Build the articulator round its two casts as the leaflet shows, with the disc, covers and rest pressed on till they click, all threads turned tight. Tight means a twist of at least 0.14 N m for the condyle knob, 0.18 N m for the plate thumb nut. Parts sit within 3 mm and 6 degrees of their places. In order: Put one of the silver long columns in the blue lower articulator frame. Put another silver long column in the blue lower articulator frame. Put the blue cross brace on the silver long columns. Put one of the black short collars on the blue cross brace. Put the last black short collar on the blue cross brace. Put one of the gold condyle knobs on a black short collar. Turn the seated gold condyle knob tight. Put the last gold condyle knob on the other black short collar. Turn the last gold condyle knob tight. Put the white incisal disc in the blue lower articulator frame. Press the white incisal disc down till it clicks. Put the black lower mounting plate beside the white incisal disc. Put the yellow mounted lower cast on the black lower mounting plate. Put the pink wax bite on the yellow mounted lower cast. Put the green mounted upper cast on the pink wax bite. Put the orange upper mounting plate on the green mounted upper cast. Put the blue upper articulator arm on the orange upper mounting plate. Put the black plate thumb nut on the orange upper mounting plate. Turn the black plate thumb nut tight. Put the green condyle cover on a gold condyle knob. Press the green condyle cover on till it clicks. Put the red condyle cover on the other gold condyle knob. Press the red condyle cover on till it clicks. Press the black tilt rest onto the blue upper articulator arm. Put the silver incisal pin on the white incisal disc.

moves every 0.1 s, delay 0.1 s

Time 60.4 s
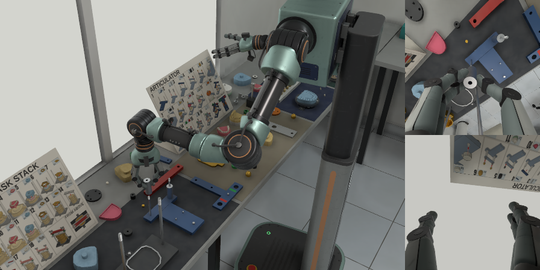C536 R521723709411525539463512408126t500425646i512574647m488574647e646725660 L454763539501600500599499516009t500513645i512485646m488488646e526704505

hold
hold
hold
hold
hold
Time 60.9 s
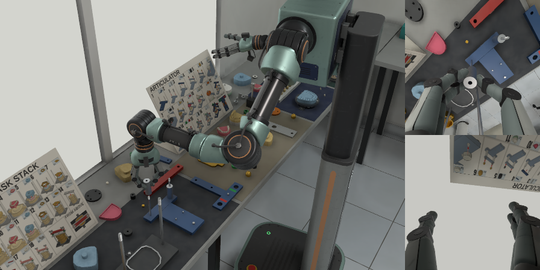C536 R521723709411525539463512408126t500425646i512574647m488574647e646725660 L454764539501600500599499516009t500513645i512485646m488488646e526704505

hold
hold
L502498501
hold
hold
hold
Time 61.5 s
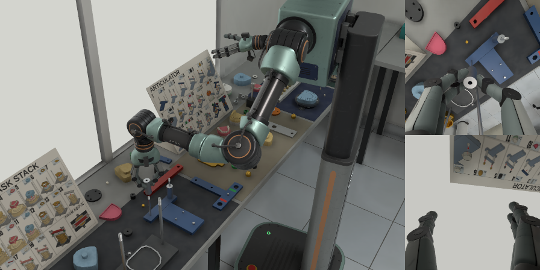C536 R521723709411525539463512408126t500425646i512574647m488574647e646725660 L454763539501600500599499516009t500513645i512485646m488488646e526704505

Lt500482492
hold
hold
L501499500499500501500
L502501500499500502500
L503503500500500503500
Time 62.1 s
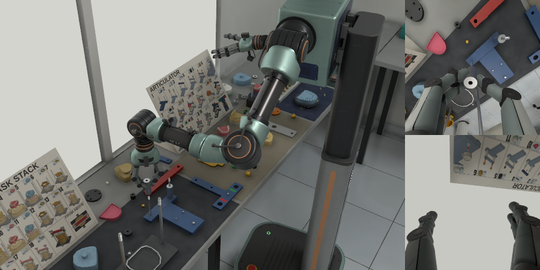C536 R521723709411525539463512408126t500425646i512574647m488574647e646725660 L454764539500600500599501516009t500513645i512486646m488488646e526704505

L503504499500500503500
L503504499500500503500
L502503500
L501502500
L501503500
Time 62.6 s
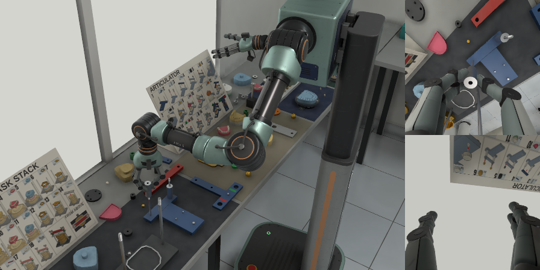C536 R521723709411525539463512408126t500425646i512574647m488574647e646725660 L455766538496600500599504516009t500513645i512486646m488488646e528704504

L502503500
L502503501
L501504500
L501504500
L501504501
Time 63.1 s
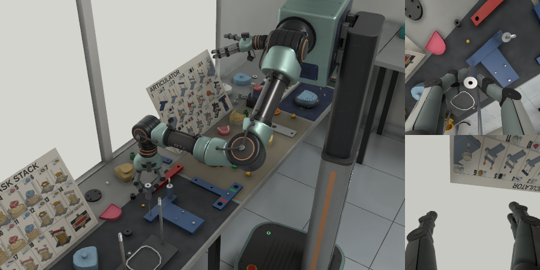C536 R521723709411525539463512408126t500425646i512574647m488574647e646725660 L455769538496600500599504516009t500513645i512486646m488488646e529706505

L501504501
L501503500
hold
hold
hold
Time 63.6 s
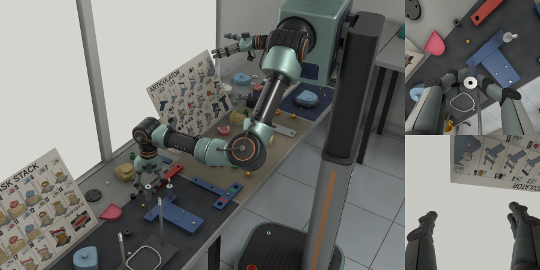C536 R521723709411524539463512408126t500425646i512574647m488574647e646725660 L455770539496600500599504516009t500513645i512486646m488488646e529707506

L501511500
L502521500
L502527500
L501525500
L501525501499500501500
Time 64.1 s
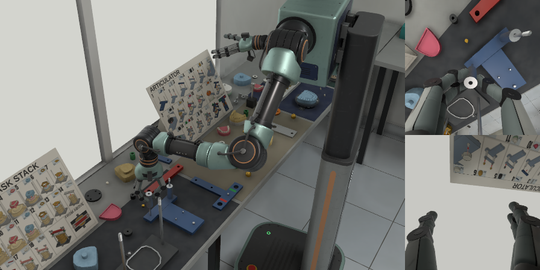C536 R521723709411525539463512408126t500425646i512574647m488574647e646725660 L455781538496600500599504516009t500514645i512486646m488488646e531712511

L502524501
L502519500
L502513500
L501506500
hold
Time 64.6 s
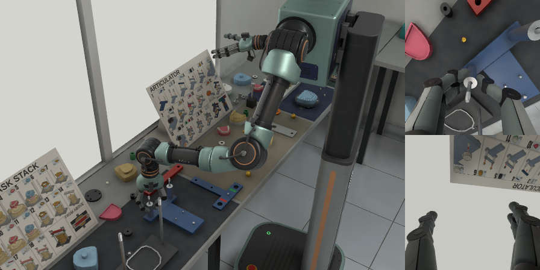C536 R521723709411525539463512408126t500425646i512574647m488574647e646725660 L455790538496600499599505516009t500513645i512486646m488488646e532716516

hold
L501500500
Lt500486494i500513495m500511496
Lt500495498i500505498m500504498
Lt500501500i500499500m500499500
Lt500502500i500498500m500498500
Lt500503500i500497500m500497500
Lt500504500i500496500m500496500
Lt500507500i500493500m500492500
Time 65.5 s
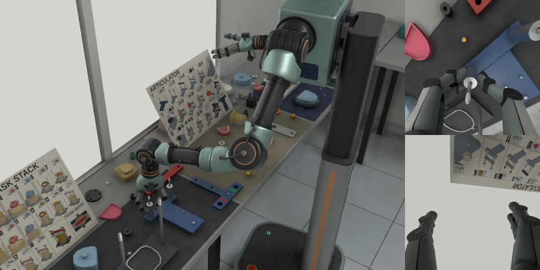C536 R521723709411525539463512408126t500425646i512574647m488574647e646725660 L455790538495600499599505516016t500517645i512482646m488485646e532716516

Lt500505500i500495500
Li500498500
Lt500501500m500498500
hold
hold
L501485500
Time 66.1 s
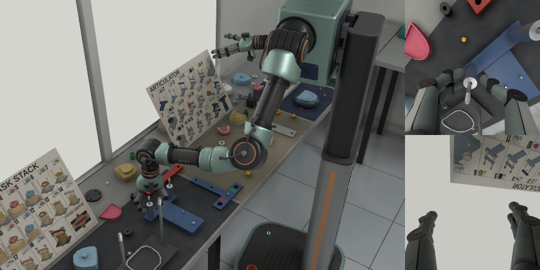C536 R521723709411525539463512408126t500425646i512574647m488574647e646725660 L455790538495600499599505516027t500522645i512478646m488478646e532716516

L501471501t500504500i500497500m500497500
L501464501
L502464502500499500500
L501470508501497499500
L500476515501495499500
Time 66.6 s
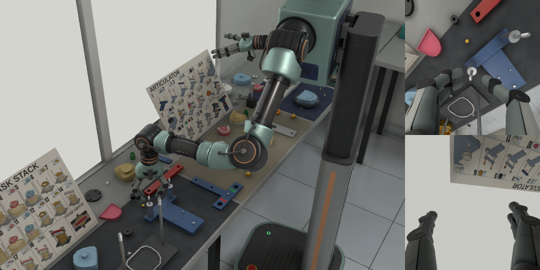C536 R521723709411524539463512408126t500425646i512574647m488574647e646725660 L455774540496600499598505518034t500526645i512475646m488475646e530710509

L499484524500492500500
L499490533500490500500
L498495542501487499500
L497500548500485499500
L497505551500484500500
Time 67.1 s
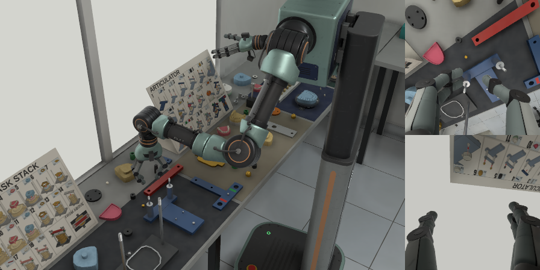C536 R521723709411525539463512408126t500425646i512574647m488574647e646725660 L453770558497600499593503537034t500526645i512475646m488475646e527719525

L497508553500484500500
L498509552500484500500
L498510553501483500500
L497510551501483500500
L497511552500484500500
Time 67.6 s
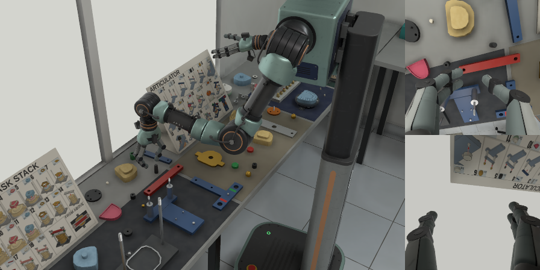C536 R521723710411525539463512408126t500425646i512574647m488574647e646725660 L452776586498600499577502564034t500526645i512475646m488475646e526725555

L497513552500484500500
L497515550500484500500
L498517545500485500500
L498519540501487500500
L499521531501490500500
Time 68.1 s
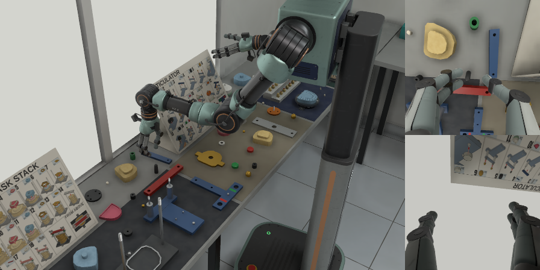C536 R521723710411525539463512408126t500425646i512574647m488574647e646725660 L450785612499600498556502583034t500526645i512475646m488475646e522720577

L499522523501493500500
L500521514500495500500
L500517507
L500511503
L500504500
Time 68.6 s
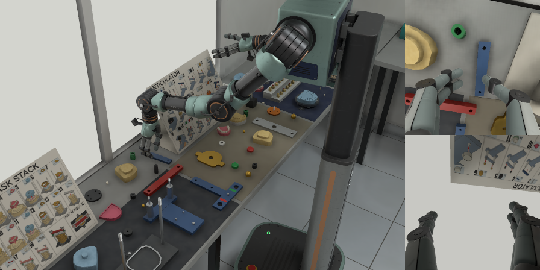C536 R521723710411525539463512408126t500425646i512574647m488574647e646724660 L450795620500600498549502587034t500526645i512475646m488475646e517715584

L501501499
hold
hold
L501499499500499500500
hold
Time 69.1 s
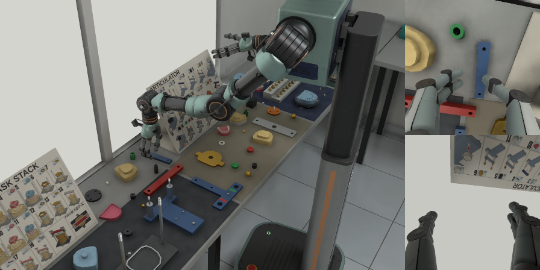C536 R521723710411525539463512408126t500425646i512574647m488574647e646724660 L450795620500600498549502587034t500526645i512475646m488475646e517715583

hold
hold
hold
L500499499
hold
hold
L501499499
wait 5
L507504507501500500500
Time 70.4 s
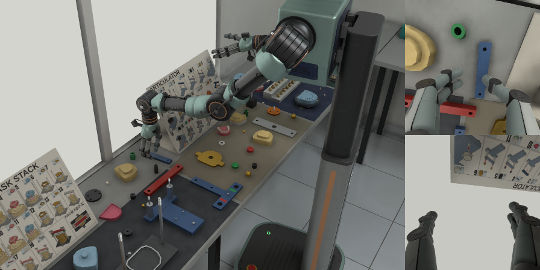C536 R521723710411525539463512408126t500425646i512574647m488574647e646724660 L450795619500600498549502587034t500526645i512475646m488475646e517715583

L512510513502501500500
L511516511
L505518505
L501511501
hold
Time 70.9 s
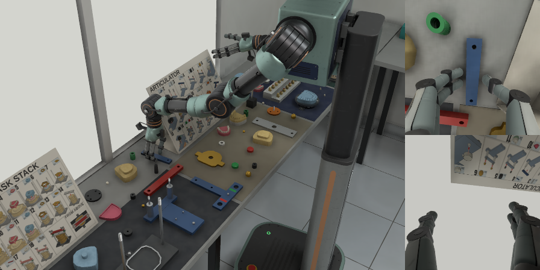C536 R521723710411525539463512408126t500425646i512574647m488574647e646724660 L453802624500600500550500587034t500526645i512475646m488475646e517714586

L501501499
Lt500496500i500503500m500503500
Li500504500m500504500
Lt500495500
Lt500495500i500504500m500504500
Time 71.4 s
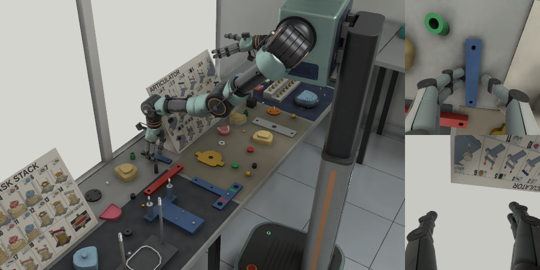C536 R521723710411524539463512408126t500425646i512574647m488574647e646725660 L453802624500600500550500587030t500525646i512478646m488477646e516714586

Lt500495500i500504500m500504500
Lt500495500i500499500m500504500
Lt500494499m500504500
Lt500494499m500505500
Lt500494499m500499500
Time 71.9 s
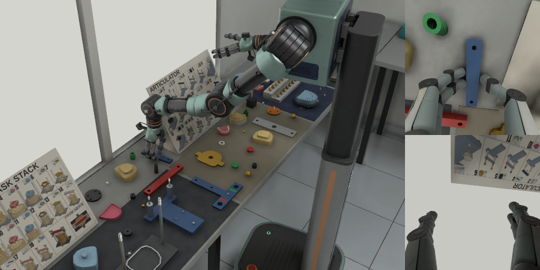C536 R521723710411524539463512408126t500425646i512574647m488574647e646725660 L453802624500600501550499587024t500522646i512478646m488482647e516714586

Lt500499499m500501500
Lt500495498i500503499m500503499
Lt500490496i500507498m500508497
Lt500486495i500510497m500510497
hold
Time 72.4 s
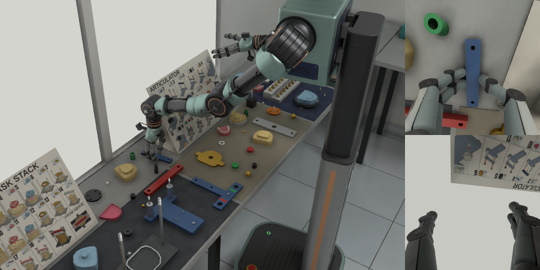C536 R521723710411525539463512408126t500425646i512574647m488574647e646725660 L453802624500600500549500587019t500519645i512482645m488483646e516714586

Li500506498
Lt500489496
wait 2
L499489496
L497478492
L493469487
L493465482500502500500
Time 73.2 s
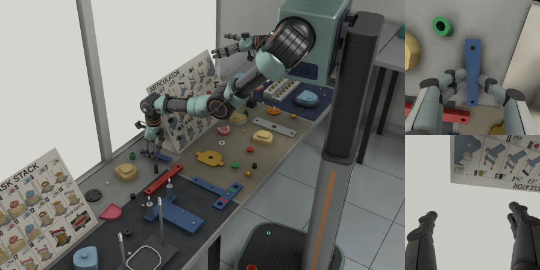C536 R521723710411525539463512408126t500425646i512574647m488574647e646725660 L452797622500600500550500587019t500519645i512482645m488483646e519717583

L497461476500510500500
L503460470500518500500
L507464462500525500500
L509470456500530500500
L510476452500533499500
